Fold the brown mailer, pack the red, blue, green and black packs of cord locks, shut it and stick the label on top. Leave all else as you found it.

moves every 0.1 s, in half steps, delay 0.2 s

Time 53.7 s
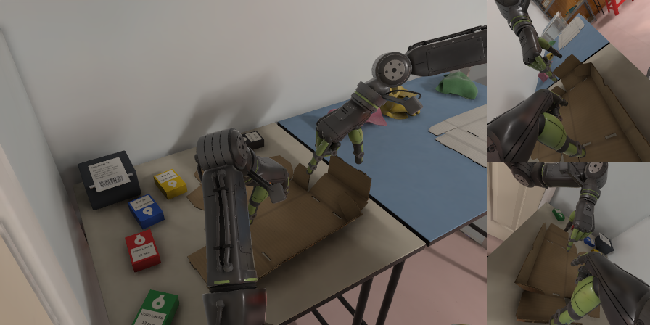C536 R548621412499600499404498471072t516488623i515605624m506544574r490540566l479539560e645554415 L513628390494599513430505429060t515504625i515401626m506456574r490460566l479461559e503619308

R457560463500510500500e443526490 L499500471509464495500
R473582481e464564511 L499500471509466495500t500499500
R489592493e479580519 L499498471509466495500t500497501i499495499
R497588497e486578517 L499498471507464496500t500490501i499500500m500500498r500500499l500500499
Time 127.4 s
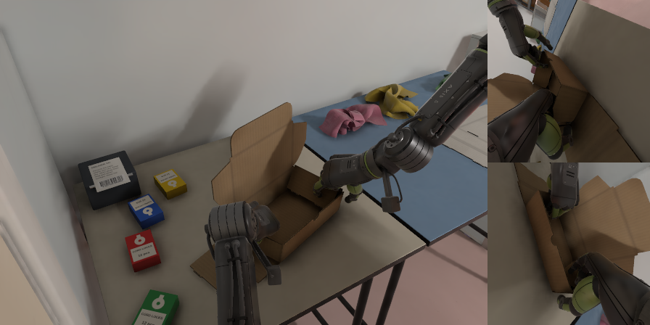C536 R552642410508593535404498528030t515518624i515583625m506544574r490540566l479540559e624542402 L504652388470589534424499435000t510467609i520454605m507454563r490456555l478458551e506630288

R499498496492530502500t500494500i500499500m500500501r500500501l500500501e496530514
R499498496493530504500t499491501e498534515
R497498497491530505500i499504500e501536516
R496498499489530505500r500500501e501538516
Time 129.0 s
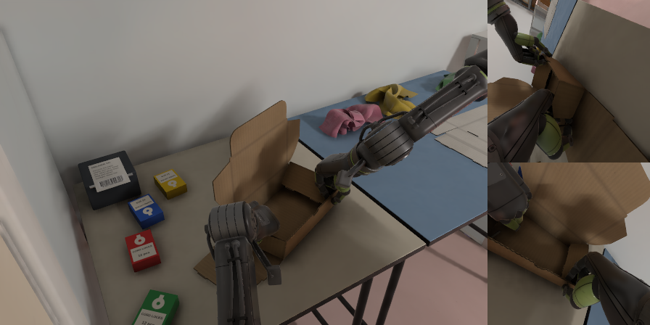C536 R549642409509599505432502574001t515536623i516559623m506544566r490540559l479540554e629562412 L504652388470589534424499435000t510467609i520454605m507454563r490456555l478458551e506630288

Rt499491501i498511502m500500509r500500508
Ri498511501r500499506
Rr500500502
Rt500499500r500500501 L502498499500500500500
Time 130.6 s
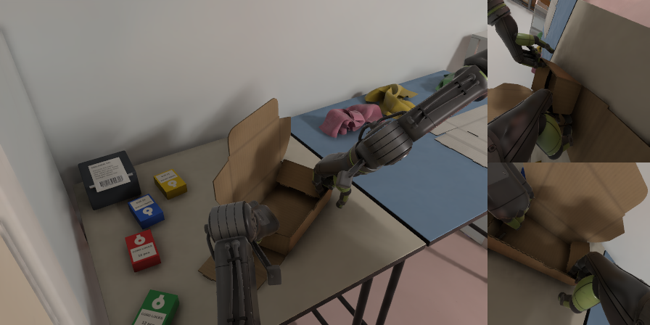C536 R549642409509599506430502572018t515524624i515570626m506544574r490540566l478539559e629562412 L504652388469589534425499434000t510467609i520454605m506454563r490457555l478458551e506630288

hold
hold
hold
Ri500501500
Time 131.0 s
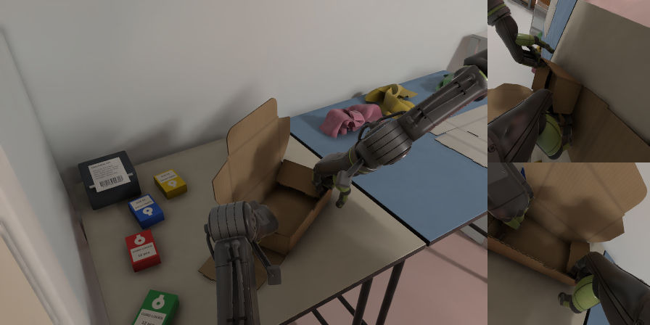C536 R549642409509599506430502572018t515524624i515569626m506544574r490540566l478539559e629562412 L504651388469589534425499434000t510467609i520454605m506454563r490457555l478458551e506630288

hold
R499498502500496500500 L504502499
R495496506502492499500 L504506499
R492496507501488498500 L504512499
R490496507503484497500 L504518499
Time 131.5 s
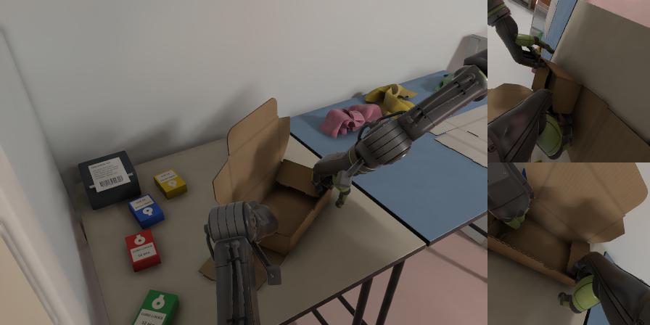C536 R548642410510599507429502570018t515524624i515569625m506544574r490540566l478539559e629562412 L504651388469589534425499434000t510467609i520454605m506454563r490457555l478458551e506630288

R492496507502486499500 L504522499
R494498506502492499500i499502500 L502526499
R497500503500496500500 L502528499
L502528499t511478485i503511491
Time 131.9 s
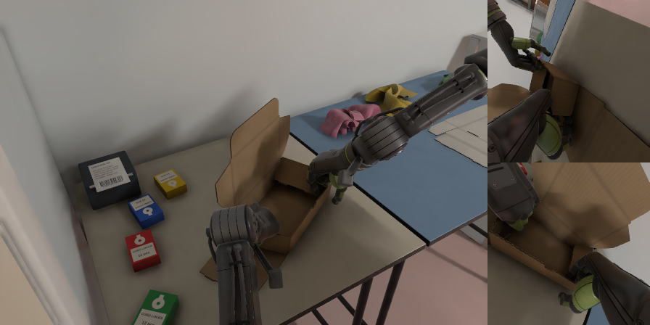C536 R546641411510599509423502563018t515524624i515569625m506544574r490540566l478539559e629562412 L504652388469588535425500434000t509467609i520454605m507454563r490456554l478458550e506631287

R501500502i500501500
hold
hold
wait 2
R503500503
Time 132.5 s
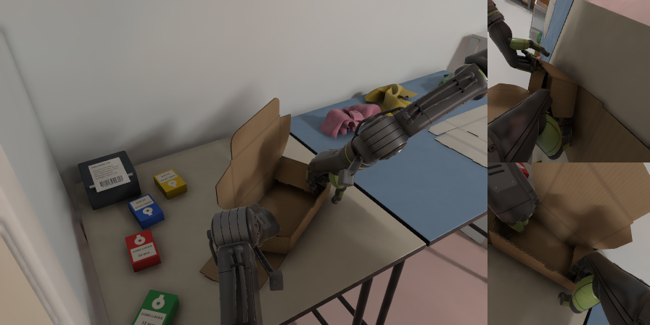C536 R546641411510599510422502562019t515524624i515570625m506544574r490540566l478539559e629562413 L504653388468588536425500434000t510467609i520454605m507454562r490457554l478458550e507631287

R505500503
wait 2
Ri499499500
hold
R501500504 L502530499
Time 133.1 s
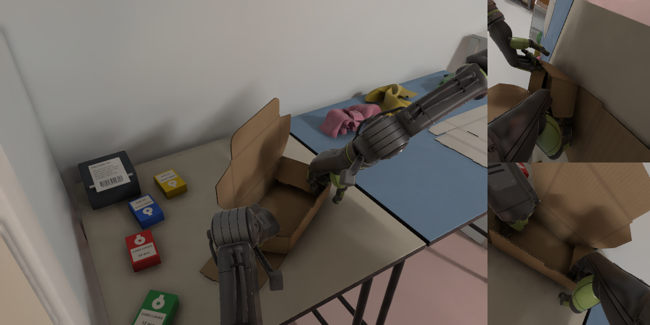C536 R547641411510599510422502562019t515524624i515571625m506544574r490540566l478539559e629562413 L504653388468588536425500434000t510467609i520454605m507454562r490457554l478458550e507631287

R502500508499498498500i500499500 L502532499
R504500513499494498500 L502534499
R506502519500492500500 L502536499
R506504521500492500500
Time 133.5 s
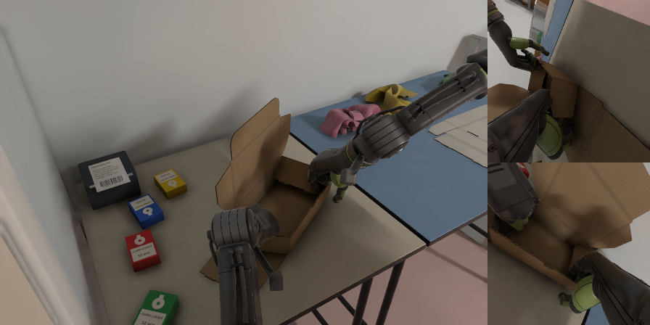C536 R547641412510599510421502561018t515524624i515570625m506544574r490540566l478539559e630562413 L504653388468588536425500434000t510467609i520454605m507454562r490457554l478458550e507631287

R505504522499494498500
R504502520
R503502518498498501500t500502500i499499500
R505504517t500505499i500496499m500500499r500500499
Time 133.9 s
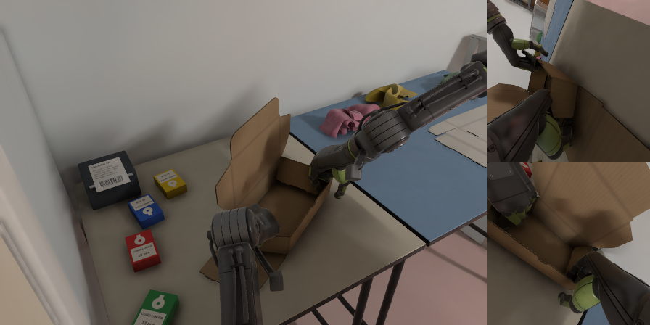C536 R548641415510599510418503557018t515524624i515569625m506544574r490540566l478539559e632563414 L504653388468588536425500434000t510467608i520454605m507454562r490457554l478458550e507631287

R505504517t501509498i501492498m500500497r500500497l501500498
R502504514498502501500t501510498i501490498m500500497l501500497 L502536499
R502502512i501493499m500500497r500500497
Rt499494502i498506502m500500503r500500502l500500502
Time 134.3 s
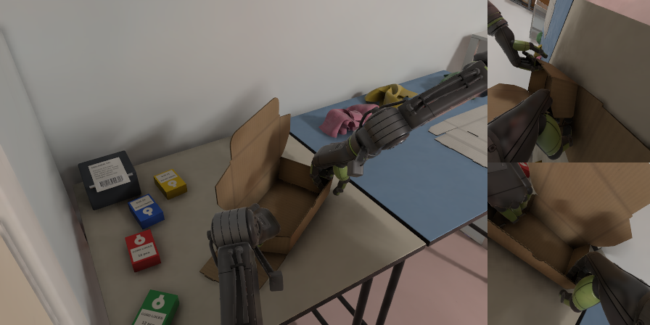C536 R549641418509599509417503556009t515530623i516564624m506544572r490540565l479539558e634563415 L504653388468588536425500434000t510467608i520454605m507454562r490457554l478458550e507631287

Rt499492502i498509502m500500503r500500502l500500502
Ri498510502m500500504
R502502508i498508501m501500503r500500501l500500501
Rt500499500
